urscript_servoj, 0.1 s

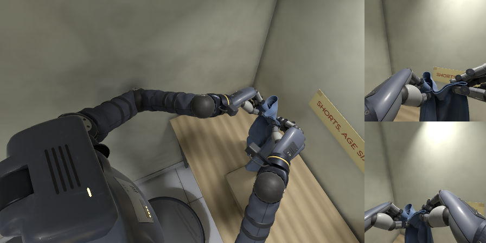R joints 27 12 -20 122 18 -63 53, 581 -41 1241, 43 69 -58, 88 -19 43, 0, tips 16 40 125, 22 54 127, 3 48 126, -12 47 122, -28 49 109. L joints 44 27 -47 117 10 -70 91, 599 30 1197, 44 -59 -68, -90 -34 -29, 0, tips 15 -38 125, 21 -51 126, 2 -47 126, -12 -47 122, -27 -49 110. Torso joints 850. Base. Camera 204 -183 1916, 19 42 -89, 82 -56 -9
servoj([0.4797, 0.2069, -0.3489, 2.1270, 0.3202, -1.1080, 0.9308]) # right
rq_move(255) # right
set_thumb([0.016, 0.040, 0.125]) # right
set_index([0.022, 0.054, 0.127]) # right
set_middle([0.003, 0.048, 0.126]) # right
set_ring([-0.012, 0.047, 0.122]) # right
set_little([-0.028, 0.049, 0.109]) # right
servoj([0.7749, 0.4777, -0.8238, 2.0395, 0.1742, -1.2156, 1.5808]) # left
rq_move(255) # left
set_thumb([0.015, -0.038, 0.125]) # left
set_index([0.021, -0.051, 0.126]) # left
set_middle([0.002, -0.047, 0.126]) # left
set_ring([-0.012, -0.047, 0.122]) # left
set_little([-0.027, -0.049, 0.110]) # left
set_torso([0.850])
set_base([0.000, 0.000, 0.0000])

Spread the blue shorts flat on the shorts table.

servoj([0.4814, 0.2033, -0.3523, 2.1254, 0.3155, -1.1099, 0.9315]) # right
set_thumb([0.020, 0.078, 0.105]) # right
set_index([0.019, 0.032, 0.117]) # right
set_middle([0.005, 0.037, 0.120]) # right
set_little([-0.027, 0.050, 0.109]) # right
servoj([0.7732, 0.4823, -0.8212, 2.0406, 0.1760, -1.2119, 1.5819]) # left
set_thumb([0.020, -0.076, 0.106]) # left
set_index([0.019, -0.029, 0.115]) # left
set_middle([0.005, -0.037, 0.120]) # left
set_ring([-0.012, -0.048, 0.122]) # left
set_base([0.000, 0.000, 0.0001])
